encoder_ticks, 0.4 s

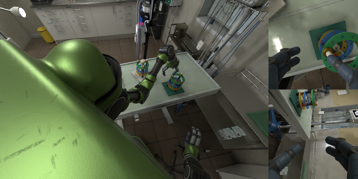R joints -25 -35 143 0 -68 1, 405 -73 198, 90 40 -17, 15 6 99, 49, tips 0 -34 145, 12 33 146, -12 33 146. L joints 17 32 89 35 -95 132, 660 322 193, 5 -2 -100, 73 -68 4, 54, tips 0 37 144, 12 -35 147, -12 -35 146. Torso joints 656. Base. Head 52 57. Camera 70 54 813, 34 43 -83, 79 -62 0
1768,1646,3681,2047,1276,2054,49,0,-34,145,12,33,146,-12,33,146,2236,2414,3064,2450,969,3546,54,0,37,144,12,-35,147,-12,-35,146,656,0,0,2048,2639,2692

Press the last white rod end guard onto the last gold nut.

1768,1649,3683,2047,1270,2054,49,0,-34,145,12,33,146,-12,33,146,2227,2431,3048,2433,948,3556,49,0,33,146,12,-30,147,-12,-31,146,654,0,0,2048,2638,2692
